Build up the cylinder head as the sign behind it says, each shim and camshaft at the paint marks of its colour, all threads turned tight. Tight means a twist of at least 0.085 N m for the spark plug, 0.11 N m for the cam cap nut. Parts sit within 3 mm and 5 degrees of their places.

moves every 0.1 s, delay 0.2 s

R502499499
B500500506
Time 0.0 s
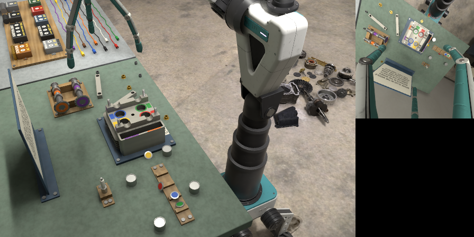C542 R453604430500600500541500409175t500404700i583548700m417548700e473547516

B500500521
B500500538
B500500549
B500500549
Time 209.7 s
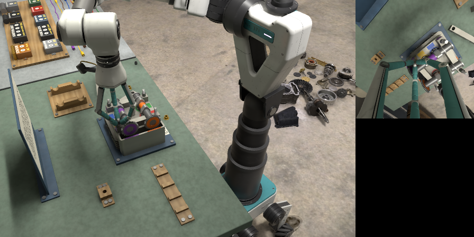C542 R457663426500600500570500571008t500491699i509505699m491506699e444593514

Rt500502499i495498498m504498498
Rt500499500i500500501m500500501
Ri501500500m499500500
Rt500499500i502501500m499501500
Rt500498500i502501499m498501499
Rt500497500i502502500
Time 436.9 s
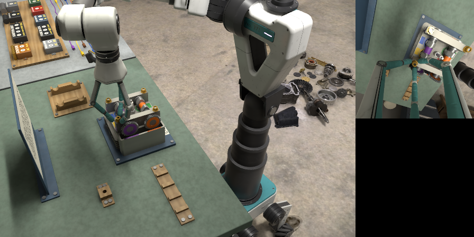C542 R457660426500600500590500543021t500483700i514509699m485508700e444594513

R501498499500429500500e500505502
R502499499500429500500
R502499500500430500500
R502501500500430500500
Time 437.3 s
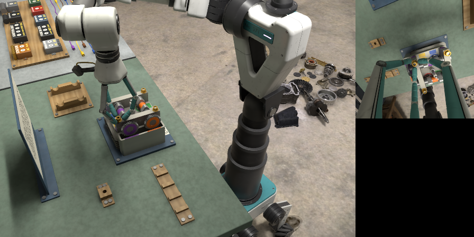C542 R457660426500600500539500592021t500483699i515509699m485508700e444596513

R501499500500429500500
R501499500500429500500e499505504
R502498500500429500500
R501499500500429500500
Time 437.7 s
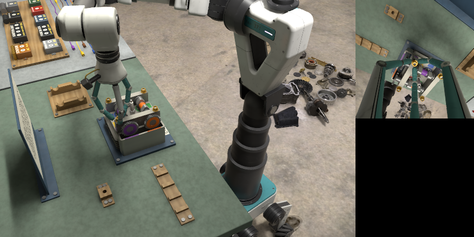C542 R457660426500600500450500586021t500483699i515509699m485508700e443598513

R501498499500429500500
R502499500500429500500e500502502
R502499500500429500500
R502499499500429500500
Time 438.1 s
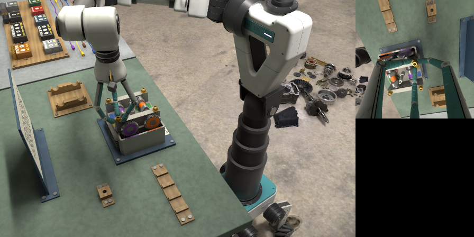C542 R457660426500600500402500521021t500483699i515509699m485508700e443599513

R501499499500429500500
R501499499500442500500
R501499500500464500500
hold
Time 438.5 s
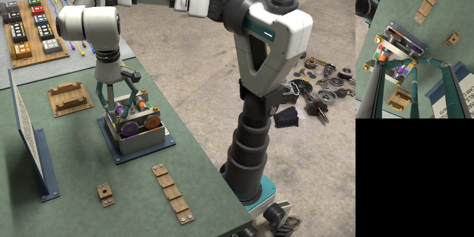C542 R457660426500600500419500442021t500483699i515509699m485508700e443600513

hold
hold
hold
R502499500500502500500t500502500i498499500m503499500
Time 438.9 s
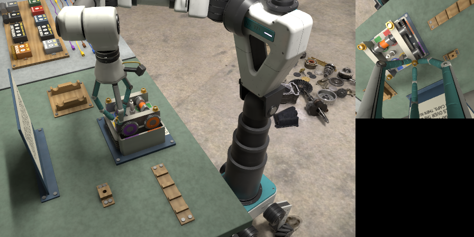C542 R457660426500600500441500419021t500483699i515509699m485508700e443601513

R502499500500504500500t500505500i496498500m505498500
R502499500500507500500
R502498499500512500500t500505500i496498500m505497500
R502498499500531500500t500505500i496497500m505497500
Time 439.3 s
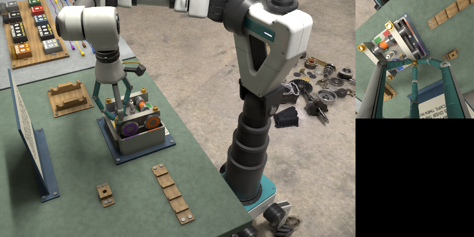C542 R457660426500600500439500421015t500486699i512507699m488507700e443601513

R502499499500551500500t500501500i500499500m501499499e500497503
R502499500500567501500t500507497i491495496m511493495
R501499500500573501500t500515493i481491491m520487490
R501499500500575500500t500520491i474487487m526483486
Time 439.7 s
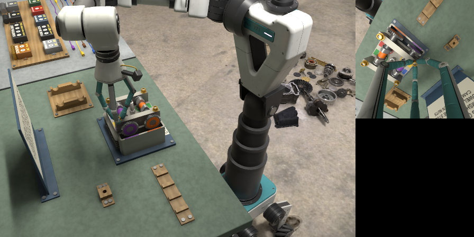C542 R457660426500600500413500451012t500488700i511505700m490507700e443600513

R501499500500576500500i474488488m524483487e501494503
R501498500500576500500
R501498499500577500500t500517494i477491490m521484490
R501498500500577500500t500519493i474489489m523483488
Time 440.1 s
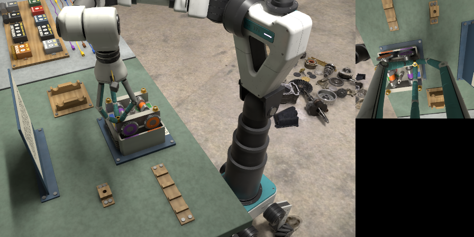C542 R457660426500600500407500536008t500490698i510504699m492506699e443599513

R501498500500576500500t500517494i477491490m521484490
R501498500500576501500t500519493i475489489m524483488
R502498500500576501500e501493502
R502498500500576501500
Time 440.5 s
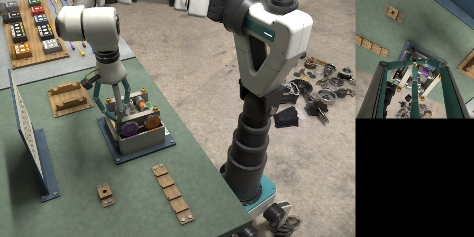C542 R457660426500600500469500595008t500489698i509505699m491505699e443597513

R502498500500576500500
R502498500500577500500t500516494i479491491m521486490
R502498500500577500500t500518493i477489489m523484488
R502498500500577500500t500519493i475489489m525484488e501493504
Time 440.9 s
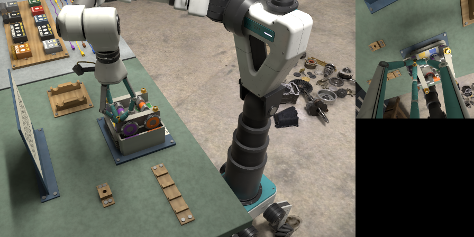C542 R457660426500600500555500584008t500490698i509505699m491505699e444595513

R502498500500576501500
R502498500500576501500
R502498500500576500500
R501498500500576500500
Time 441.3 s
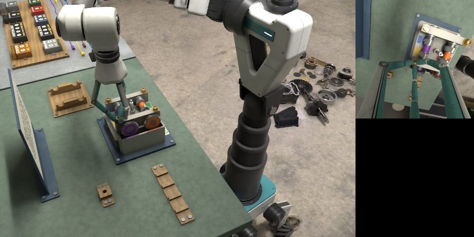C542 R457660426500600500600500510008t500490698i509506699m491505699e444593514

R501498500500576500500
R502498499500576500500e502491501
R502499499500572500500
R502498500500552500500
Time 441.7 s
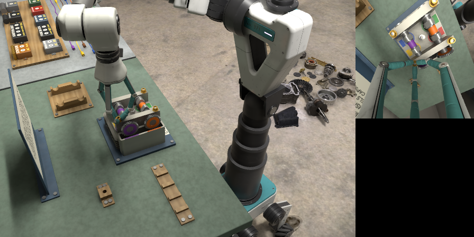C542 R457660426500600500570500429008t500490698i509506699m491506699e444592514

R501498499500528500500
Rt500512496i483492493m518488492
hold
hold
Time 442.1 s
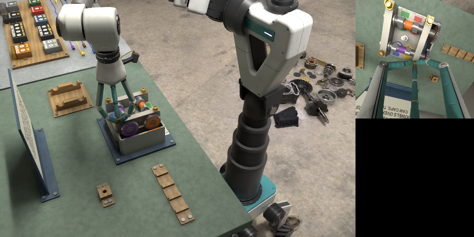C542 R457660426500600500522500402008t500490698i509506699m491505699e445589514

hold
R502499500500497500500t500507498i491496497m509494496
R502499500500491500500t500501500i499500500m500500501
R501498500500470500500t500499500i501501500m499501500
R501499500500449500500t500498500i502501500m499501500
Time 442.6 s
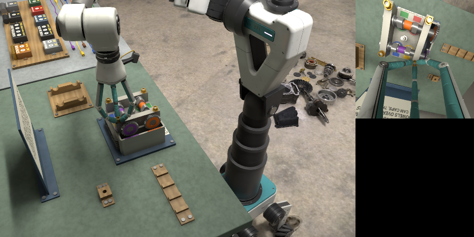C542 R457660426500600500523500403009t500489699i509506699m490505700e445589514

R501499500500433500500t500498499m499501499
R502499500500426501500t500498500i502501500m498501500
R502499500500424501500t500497500i503501500m498502500e499507502
R502499500500423501500t500498500i502501499
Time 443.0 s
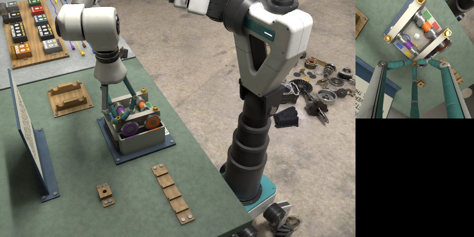C542 R457660426500600500565500424014t500486699i511508699m488506700e444591514

R501499499500424500500i502500500m498502500
R502499499500424500500t500499500i501500500e499506501
R502499500500423500500
R502499500500423501500
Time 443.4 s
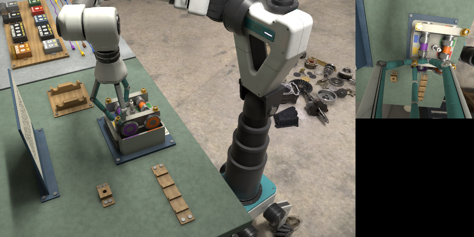C542 R457660426500600500599500513020t500484699i514509699m486509700e444593514

R502499500500423501500
R501498500500424500500e499506502
R501498500500424500500
R501499500500423500500
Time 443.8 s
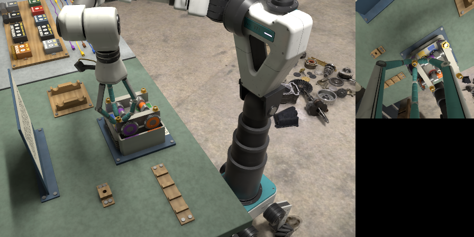C542 R457660426500600500551500586021t500483699i515509699m485509700e444595513

R502498500500423501500e500503500
R502499499500423501500
R502499499500423501500
R502500500500424500500
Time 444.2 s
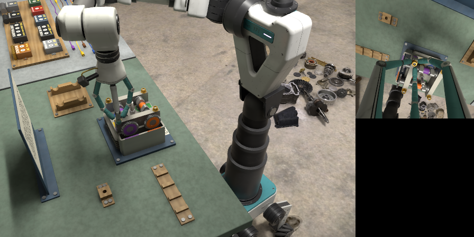C542 R457660426500600500465500594021t500483699i515509699m485509700e443597513

R501499500500424500500
R501499500500424500500
R501499500501423500500e500502500
R501499499501423500500
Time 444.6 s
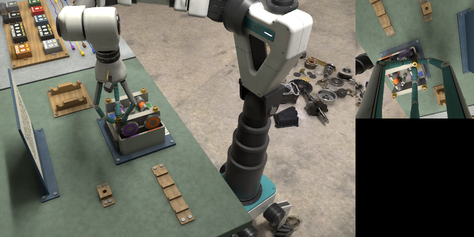C542 R457660426500600500405500531021t500483699i515509699m485509700e443599513

R502499499500423500500
R502499500500427500500
R502499500500448500500
hold
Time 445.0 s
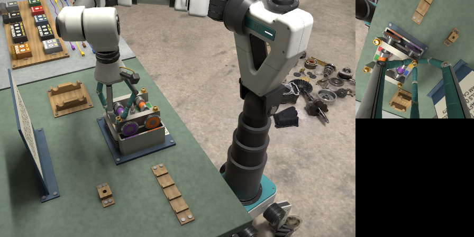C542 R457660426500600500416500445021t500483699i515509699m485509700e443600513

R502498499500490500500
hold
R501499500
hold
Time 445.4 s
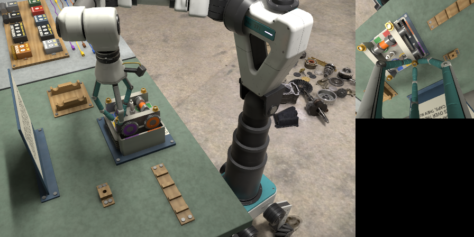C542 R457660426500600500440500420021t500483699i515509699m485509700e443601512

hold
R502499500500503501500t500503501i496498501m505497500
R502499500500506501500
R502499500500508500500t500504500i496497500m505497499
R501499500500512500500t500506500i495497500m505497500
